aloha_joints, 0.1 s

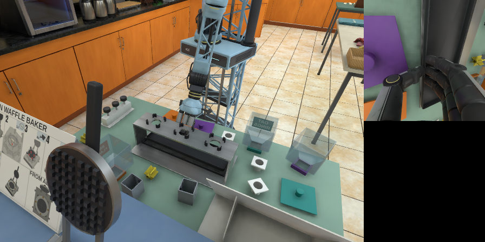R joints -44 47 -11 137 4 -27 19, 517 257 36, 42 11 -90, 87 24 43, 0, tips 0 -11 174, 30 10 178, 0 10 178, -30 10 178. Torso joints 515. Camera 1123 800 732, -58 -54 -61, -69 72 2
[-0.761, 0.822, -0.187, 2.389, 0.067, -0.478, 0.332, 0.00, 0.000, -0.011, 0.174, 0.030, 0.010, 0.178, 0.000, 0.010, 0.178, -0.030, 0.010, 0.178, 0.515]

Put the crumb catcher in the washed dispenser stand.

[-0.768, 0.824, -0.193, 2.380, 0.074, -0.472, 0.329, 0.00, 0.000, 0.004, 0.167, 0.030, 0.000, 0.173, 0.000, -0.001, 0.173, -0.030, -0.001, 0.172, 0.515]
